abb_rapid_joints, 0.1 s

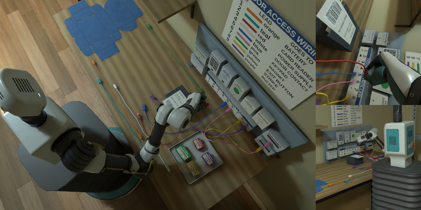R joints 25 25 118 25 -78 -55, 570 -342 158, 59 -48 -65, 63 78 0, 1, tips 15 36 124, 16 60 125, 7 45 63, -10 43 57, -22 42 51. Torso joints 316. Base. Camera 166 -514 1216, 22 29 -93, 72 -70 -5
MoveAbsJ [25.0,25.2,118.2,25.0,-78.2,-55.0], vmax, fine, tool0;
g_MoveTo 1.1;
Set_thumb [15.1,36.2,124.1];
Set_index [15.6,59.5,125.5];
Set_middle [6.6,44.9,63.2];
Set_ring [-10.4,43.1,56.8];
Set_little [-22.3,42.0,51.5];
Set_torso [316.4];
Set_base [0.0,0.0,0.0];

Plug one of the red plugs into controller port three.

MoveAbsJ [28.9,26.1,109.5,37.7,-73.6,-67.5], vmax, fine, tool0;
g_MoveTo 0.0;
Set_thumb [16.1,47.2,120.6];
Set_index [17.1,48.0,122.0];
Set_middle [6.5,44.9,63.3];
Set_ring [-10.3,42.9,56.1];
Set_little [-21.6,42.3,50.7];
